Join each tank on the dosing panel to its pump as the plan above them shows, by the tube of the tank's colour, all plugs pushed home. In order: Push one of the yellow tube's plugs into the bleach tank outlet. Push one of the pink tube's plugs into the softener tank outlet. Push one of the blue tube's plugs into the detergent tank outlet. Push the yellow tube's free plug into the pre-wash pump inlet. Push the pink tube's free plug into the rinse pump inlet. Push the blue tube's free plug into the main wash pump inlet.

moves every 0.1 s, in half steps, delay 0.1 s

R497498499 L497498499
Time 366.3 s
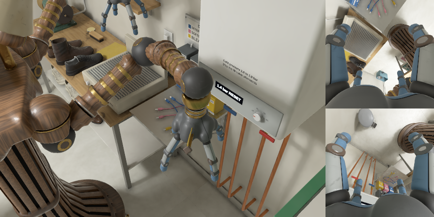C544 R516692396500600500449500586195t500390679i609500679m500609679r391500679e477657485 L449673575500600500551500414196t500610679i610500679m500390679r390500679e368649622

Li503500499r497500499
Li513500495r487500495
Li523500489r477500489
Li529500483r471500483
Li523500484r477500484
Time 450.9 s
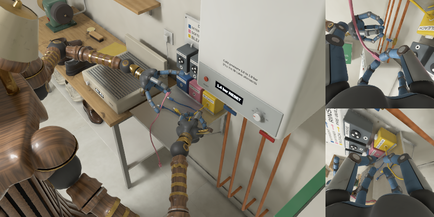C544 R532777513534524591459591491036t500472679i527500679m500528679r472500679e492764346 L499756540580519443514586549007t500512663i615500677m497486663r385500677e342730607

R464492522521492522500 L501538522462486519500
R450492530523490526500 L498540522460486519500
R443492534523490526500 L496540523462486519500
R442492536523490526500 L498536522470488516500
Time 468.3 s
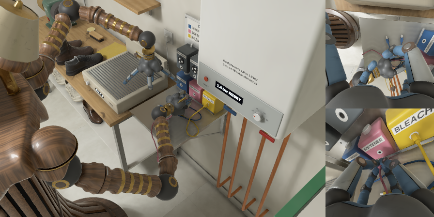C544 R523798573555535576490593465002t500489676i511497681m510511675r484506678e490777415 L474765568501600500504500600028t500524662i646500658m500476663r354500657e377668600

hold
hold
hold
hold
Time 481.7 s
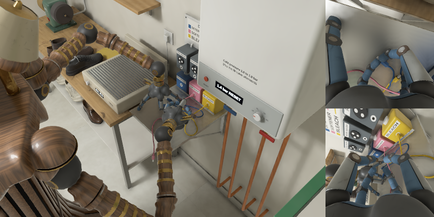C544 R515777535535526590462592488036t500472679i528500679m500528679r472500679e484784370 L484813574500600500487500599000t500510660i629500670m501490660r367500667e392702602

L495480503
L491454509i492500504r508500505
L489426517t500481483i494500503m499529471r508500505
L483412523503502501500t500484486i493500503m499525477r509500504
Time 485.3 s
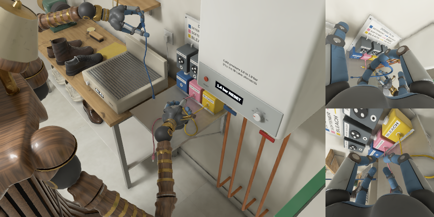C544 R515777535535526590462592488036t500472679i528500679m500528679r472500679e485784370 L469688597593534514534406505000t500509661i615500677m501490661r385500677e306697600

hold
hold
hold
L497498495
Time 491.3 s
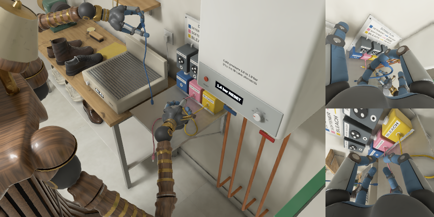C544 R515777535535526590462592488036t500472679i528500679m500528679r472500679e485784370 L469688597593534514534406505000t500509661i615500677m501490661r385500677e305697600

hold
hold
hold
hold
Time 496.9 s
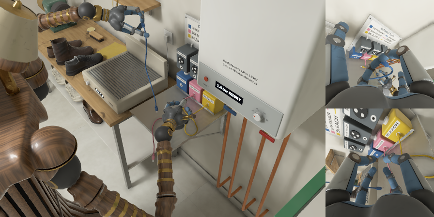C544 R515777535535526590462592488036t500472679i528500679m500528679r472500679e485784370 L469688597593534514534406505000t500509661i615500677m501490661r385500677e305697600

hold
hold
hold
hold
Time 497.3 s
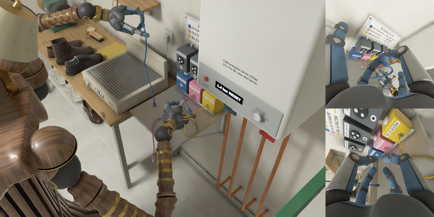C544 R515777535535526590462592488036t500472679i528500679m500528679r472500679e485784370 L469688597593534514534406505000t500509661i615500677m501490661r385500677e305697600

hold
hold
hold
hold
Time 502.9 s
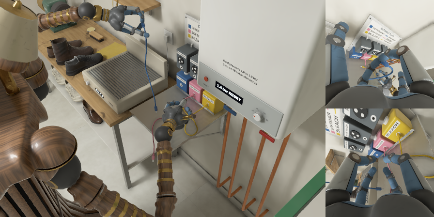C544 R515777535535526590462592488036t500472679i528500679m500528679r472500679e485784370 L469688597593534514534406505000t500509661i615500677m501490661r385500677e305697600

hold
hold
hold
hold
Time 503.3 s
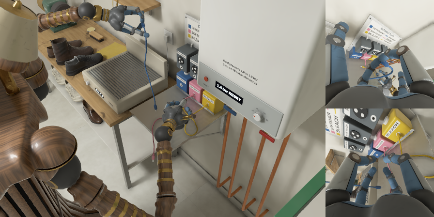C544 R515777535535526590462592488036t500472679i528500679m500528679r472500679e485784370 L469688597593534514534406505000t500509661i615500678m501490661r385500677e305697600

hold
hold
hold
hold
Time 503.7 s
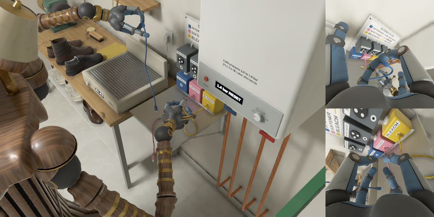C544 R515777535535526590462592488036t500472679i528500679m500528679r472500679e485784370 L469688597593534514534406505000t500509661i615500678m501490661r385500677e305697600

L501498497501510497500
L497498495502520495500
L488496479500532491500
L481490458498542488500
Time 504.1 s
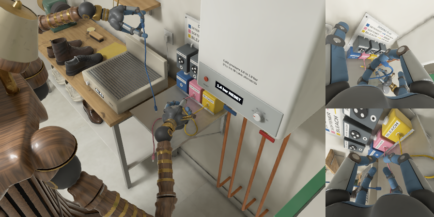C544 R515777535535526590462592488036t500472679i528500679m500528679r472500679e485784370 L469688596595532505532405501000t500509661i615500678m501490661r385500677e305700600

L475486443499546485500
L473486435497546486500
L474484432495546487500
L474484428495546487500
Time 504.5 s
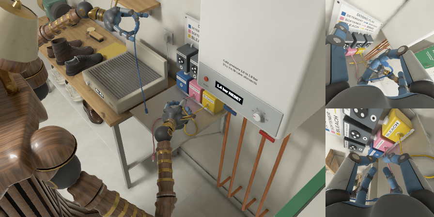C544 R515777535535526590462592488036t500472679i528500679m500528679r472500679e485784370 L463685583594522473521402494000t500509661i615500678m501490661r385500677e307720600

L474490428496540489500
L476502431495528491500
L484536442498516496500
L492568461
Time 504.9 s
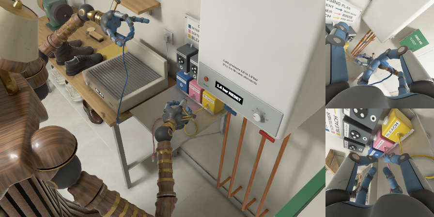C544 R515777535535526590462592488036t500472679i528500679m500528679r472500679e485784370 L458685568586514450512401493000t500509661i615500678m501490661r385500677e315737600

L499588478
L506596485
L513596491
L516592491
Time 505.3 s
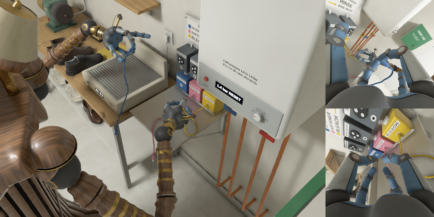C544 R515777535535526590462592488036t500472679i528500679m500528679r472500679e485784370 L459705564585514449511401493000t500509661i615500678m501490661r385500677e314753593

L523588492
L528584494
L535580497
R499498498503500501500 L540576498
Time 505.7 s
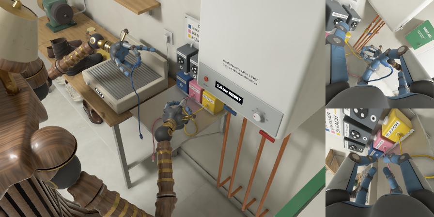C544 R515777535535526590462592488036t500472679i528500679m500528679r472500679e485784370 L464724563585513449511401493000t500509661i615500678m501490661r385500677e316767586

R499498498506498506500 L546574500
R496498497511496512500 L546574500
R484492504517494518500 L545572498
R471482514521490522500 L546572500
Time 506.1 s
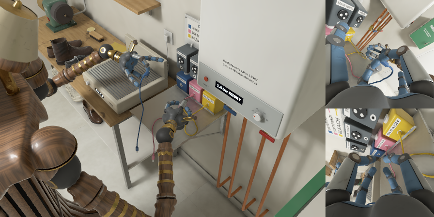C544 R514776535531523592456590493036t500472679i528500679m500528679r472500679e484785369 L475741564585514449512401493000t500509661i615500678m501490661r385500677e322775581

R460476519523490526500 L546572500
R457474521523490526500e477526517 L543570499
R453472523523490526500 L536560499
R451472523523490526500 L527544499
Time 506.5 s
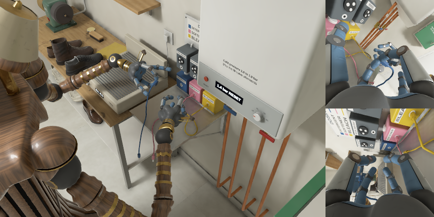C544 R505771540521511597440580504036t500472679i528500679m500528679r472500679e479789371 L484757564585514448512401493000t500509661i615500678m501490661r385500677e329782577

R451474523523490526500 L514522497
R455474522523490526500
R462476519521492521500 Lt500482484m499530467
R468482513515494515500 Lt500485487i496500501m499527473r504500501
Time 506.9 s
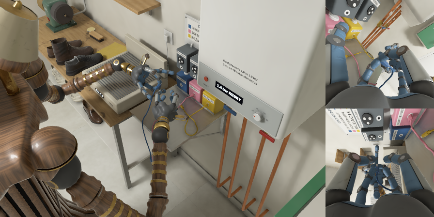C544 R495765546513498599425565511036t500472679i528500679m500528679r472500679e474795376 L487762564585514449512401492000t500509661i615500678m501490661r385500677e331785576

R481490506 Lt500488490i493500502m499523478r506500502
Lt500492494m499518484r506500502
Lt500493494i499500500m499516485r501500500
Li503500499r498500499
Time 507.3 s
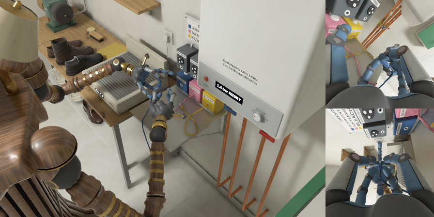C544 R492763548511494599422561512036t500472679i528500679m500528679r472500679e471797379 L487762564585514449512401492000t500510661i609500679m501490661r390500679e331784576

Li505500499r496500498
hold
Lt500492494i503500499m499516486r497500499
hold
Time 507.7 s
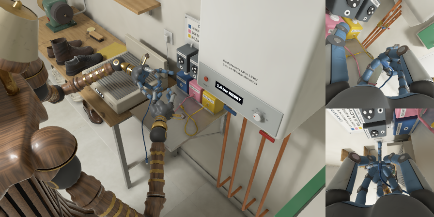C544 R492763548511494599422561512036t500472679i528500679m500528679r472500679e472797378 L487762564585514449512401492001t500510661i614500678m501490661r387500678e331784576

hold
hold
hold
hold
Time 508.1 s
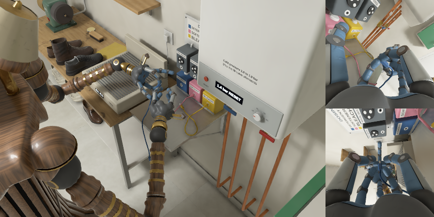C544 R492763548511494599422561512036t500472679i528500679m500528679r472500679e472797378 L487762564585514449512401492001t500510661i615500677m501490661r385500677e331784576

hold
hold
hold
hold
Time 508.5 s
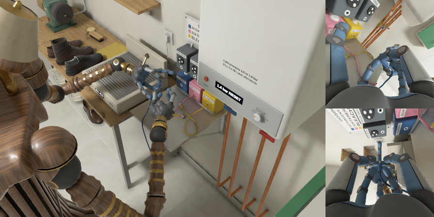C544 R492763548511494599422561512036t500472679i528500679m500528679r472500679e472797378 L487762564585514449512401492001t500510661i615500677m501490661r385500677e331784576

hold
hold
hold
hold
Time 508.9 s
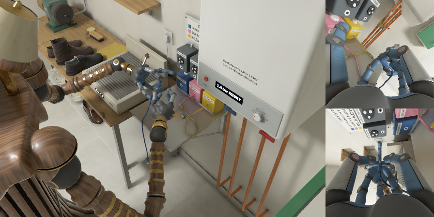C544 R492763548511494599422561512036t500472679i528500679m500528679r472500679e472797378 L487762564585514449512401492001t500510661i615500677m501490661r385500677e331784576

hold
hold
hold
hold
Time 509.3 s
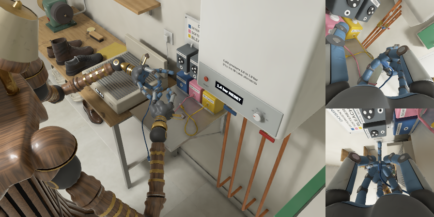C544 R492763548511494599422561512036t500472679i528500679m500528679r472500679e472797378 L487762564585514449512401492001t500510661i615500677m501490661r385500677e331784576

hold
hold
hold
hold
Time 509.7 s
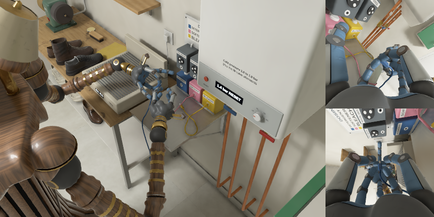C544 R492763548511494599422561512036t500472679i528500679m500528679r472500679e472797378 L487762564585514449512401492001t500510661i615500677m501490661r385500677e331784576

hold
hold
hold
hold
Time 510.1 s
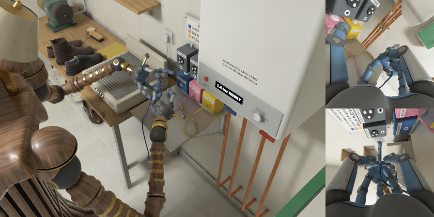C544 R492763548511494599422561512036t500472679i528500679m500528679r472500679e472797378 L487762564585514449512401492001t500510661i615500677m501490661r385500677e331784576

hold
R489496513504502500500
R478494530506504499500
R468496538504506498500
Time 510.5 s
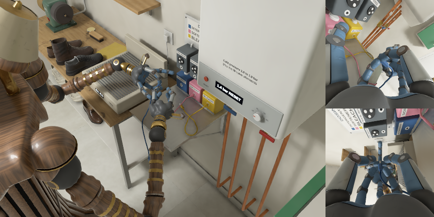C544 R490763550512492599422561514036t500472679i528500679m500528679r472500679e470798380 L487762564585514449512401492001t500510661i615500677m501490661r385500677e331784576

R468496533504506498500
R468494525
R470494516
R481494506e477512520 Lt500489491i501500500m499519483r499500500
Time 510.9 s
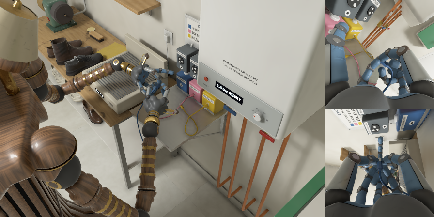C544 R484762557515491598423562517036t500472679i528500679m500527679r472500679e461804390 L487762564585514449512401492001t500510662i615500677m501490661r385500677e331784576

Lt500486488m499522479
Lt500484486m499525476
Rt500503500i497500500m500498500r503500500 Lt500482484m499527472
Rt500505500i495500500m500496500r505500500 Lt500480481m499530468
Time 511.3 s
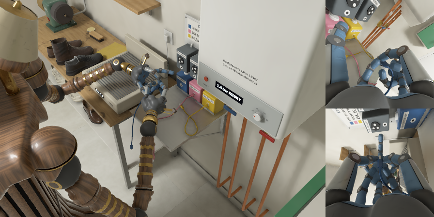C544 R483762558515490598423562517035t500472679i528500679m500527679r472500679e458806392 L487762564585514449512401492001t500510662i616500677m501490661r384500677e331784576

Rm500496500 Lt500479480m499531466
Rt500505500i495500500m500495500r505500500 Lt500480481i499500500m499530468r501500500
Rt500505500i495500500m500495500r505500500 Lt500483485i497500501m499526474r504500502
Rt500505500i495500500m500495500r505500500 Lt500487488i494500502m499522480r507500503
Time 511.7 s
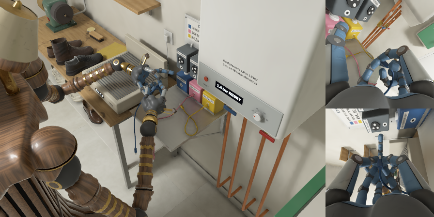C544 R482762558515490598423562517025t500478679i522500679m500523679r478500679e458806392 L487762564585514449512401492001t500510662i615500678m501490661r385500677e331784576

Rt500505500i495500500m500495500r505500500 Lt500490491i494500502m499517485
Rt500505500i494500500m500495500r506500500 Lt500491492i498500501m499515487r502500500
Rt500505500i494500500m500494500r506500500 Li502500499r497500499
Rt500500499i500500499m500497499r506500499
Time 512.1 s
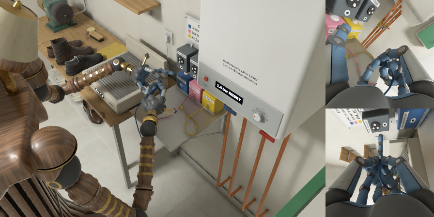C544 R483762558515490598423562518015t500484679i518501680m500518680r483500680e458806392 L487762564585514449512401492001t500510662i610500679m501490661r391500680e331784576

Rt500509495i487499493m500487493r512500493 Lt500489491i504500498m498517485r496500498
Rt500523486i467499478m499468478r532501478 Lt500487489m498520482r497500499
Rt500529482i459500471m499461471r538501471 Lt500490492i501500500m499515487r499500499
Lt500491492
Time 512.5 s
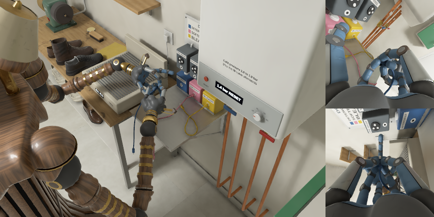C544 R483762558515490598423562518010t500486678i516501679m501515679r486499679e458806392 L487762564585514449512401492001t500510662i614500677m501490661r386500678e331784576

Li501500500
Rt500529479i457498466m499459467r541501467 Lt500488490m499518484r499500499
Rt500532476i454498461m499455462r544501462 Lt500486488m499521480
Rt500535473i450498456m499451457r548501457 Lt500484486m499524477r498500500
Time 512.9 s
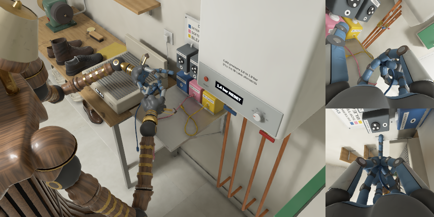C544 R483762558515490598423562518009t500487678i515502679m501515679r487499679e458806392 L487762564585514449512401492001t500510661i615500678m501490661r386500677e331784576

Lt500482483m499527473
Rm499452457 Lt500480481m499530469
Lt500479480m499531467
hold
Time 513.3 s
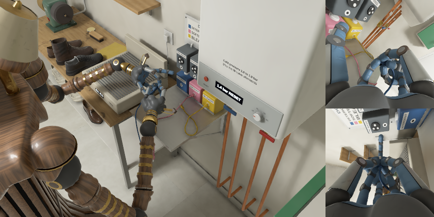C544 R483762558515490598423562518008t500487678i515502679m501515678r487499678e458806392 L487762564585514449512401492000t500510661i615500677m501490661r384500677e331784576

hold
hold
hold
hold
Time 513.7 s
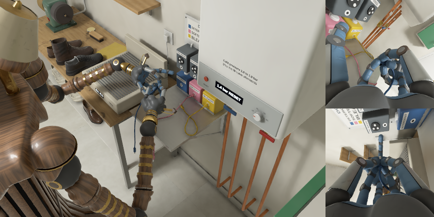C544 R483762558515491598423562518008t500487678i515502679m501515678r487499678e458806392 L487762564585514449512401492000t500510661i615500677m501490661r384500677e331784576

hold
hold
hold
hold
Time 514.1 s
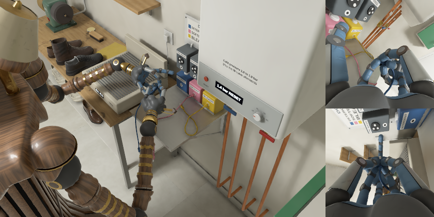C544 R483762558515491598423562518008t500487678i515502679m501515678r487499678e458806392 L487762564585514449512401492000t500510661i615500677m501490661r384500677e331784576

hold
hold
hold
hold
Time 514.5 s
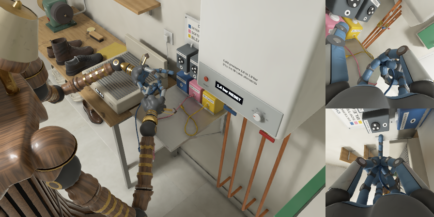C544 R483762558515491598423562518008t500487678i515502679m501515678r487499678e458806392 L487762564585514449512401492000t500510661i615500677m501490661r384500677e331784576

hold
hold
hold
hold
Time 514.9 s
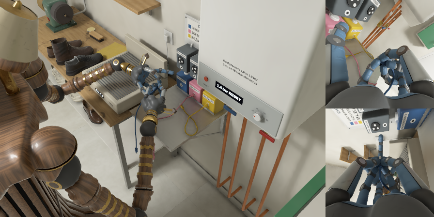C544 R483762558515491598423562518008t500487678i515502679m501515678r487499678e458806392 L487762564585514449512401492000t500510661i615500677m501490661r384500677e331784576

hold
hold
hold
hold
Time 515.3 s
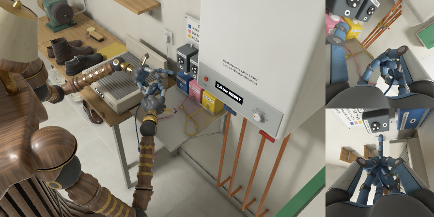C544 R483762558515491598423562518008t500487678i515502679m501515678r487499678e458806392 L487762564585514449512401492000t500510661i615500677m501490661r384500677e331784576

hold
hold
hold
hold
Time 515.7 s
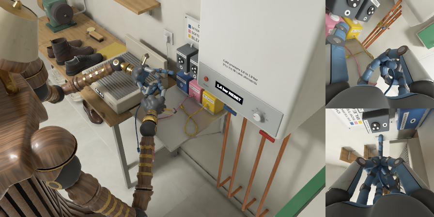C544 R483762558515491598423562518008t500487678i515502679m501515678r487499678e458806392 L487762564585514449512401492000t500510661i615500677m501490661r384500677e331784576

hold
Lt500479479m499530468
hold
hold
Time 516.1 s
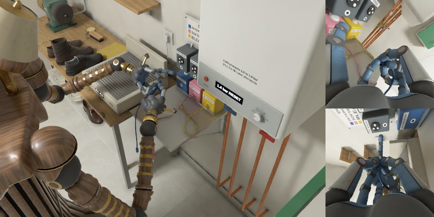C544 R483762558515491598423562518008t500487678i515502679m501515678r487499678e458806392 L487762564585514449512401492000t500510661i615500677m501490661r384500677e331784576

hold
hold
hold
hold
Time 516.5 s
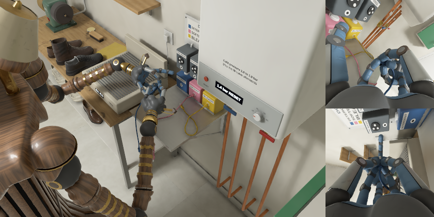C544 R483762558515491598423562518008t500487678i515502679m501515678r487499678e458806392 L487762564585514449512401492000t500510661i615500677m501490661r384500677e331784576

hold
hold
hold
hold
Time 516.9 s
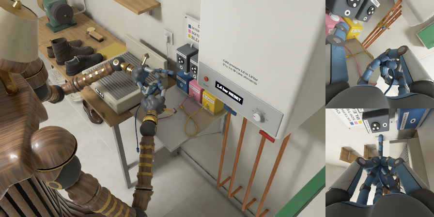C544 R483762558515491598423562518008t500487678i515502679m501515678r487499678e458806392 L487762564585514449512401492000t500510661i615500677m501490661r384500677e331784576

hold
hold
hold
hold
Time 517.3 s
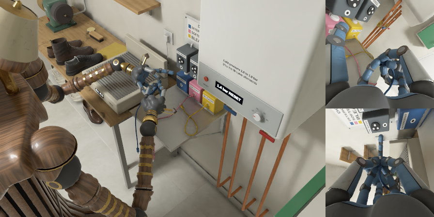C544 R483762558515491598423562518008t500487678i515502679m501515678r487499678e458806392 L487762564585514449512401492000t500510661i615500677m501490661r384500677e331784576

hold
hold
hold
hold
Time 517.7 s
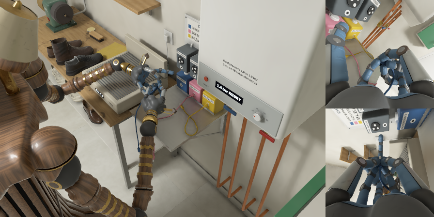C544 R483762558515491598423562518008t500487678i515502679m501515678r487499678e458806392 L487762564585514449512401492000t500510661i615500677m501490661r384500677e331784576

hold
hold
hold
hold
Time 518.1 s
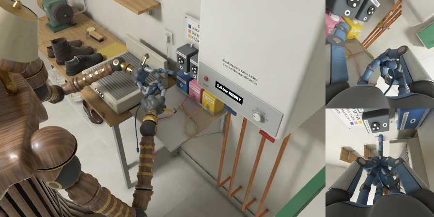C544 R483762558515491598423562518008t500487678i515502679m501515678r487499678e458806392 L487762564585514449512401492000t500510661i615500677m501490661r384500677e331784576

hold
hold
hold
hold
